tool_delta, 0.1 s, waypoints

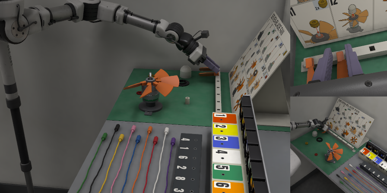R 278 556 1462, 76 63 -12, -16 1 -99, 23. Base. Camera 1437, -1 42 91, 100 1 0

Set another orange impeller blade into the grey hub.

R496501503500500500500 B499499500
